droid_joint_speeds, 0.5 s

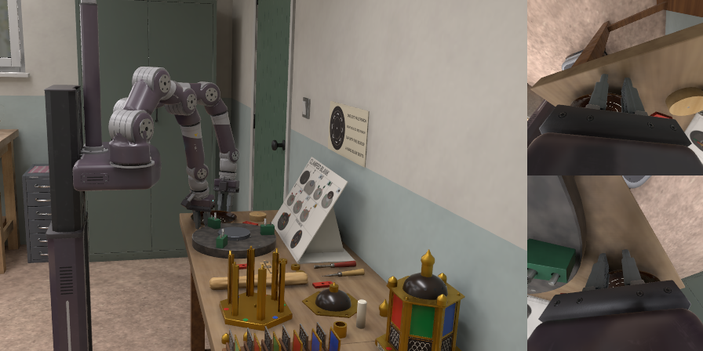R joints -50 37 63 64 31 3 -40, 311 119 835, 11 18 -98, -86 52 0, 27. L joints 22 64 16 84 15 27 -157, 425 309 839, -10 -17 -98, 86 -51 0, 27. Torso joints 821. Base. Camera 62 -1857 1470, 23 95 -22, 97 -23 3

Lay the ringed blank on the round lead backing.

[-0.02, 0.17, -0.29, 0.11, -0.08, 0.00, 0.09, 0.71, -0.04, -0.04, 0.05, 0.07, 0.07, -0.08, -0.02, 0.71, 0.000, 0.000, 0.000, 0.000]
